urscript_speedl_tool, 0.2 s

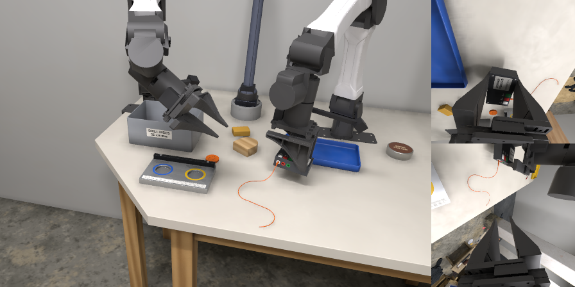R 18 317 630, 76 57 -32, 62 -77 12, 26. L 223 424 683, -7 100 -3, -43 -6 -90, 49. Camera 483, 2 49 87, 100 -4 0

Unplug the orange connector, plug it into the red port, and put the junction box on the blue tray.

speedl(in_tool([0.007, 0.022, 0.007, -0.09, 0.03, -0.01]), a=5) # right
rq_move(167) # right
speedl(in_tool([-0.060, 0.070, -0.066, -0.27, -0.35, -0.26]), a=5) # left
rq_move(121) # left
